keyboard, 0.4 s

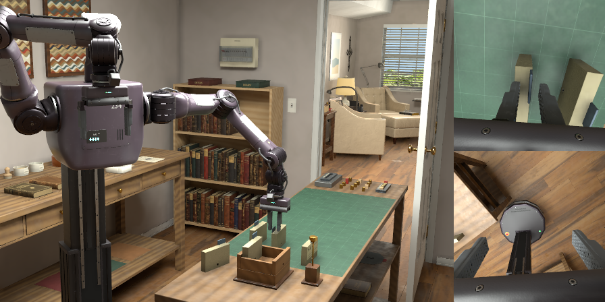R -313 235 1441, 0 100 0, -84 0 -55, 110. L 195 710 2090, 0 100 0, -92 0 40, 24. Base. Camera 1650, 0 19 98, 100 -1 0

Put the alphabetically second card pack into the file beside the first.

L> a1 f1 x24
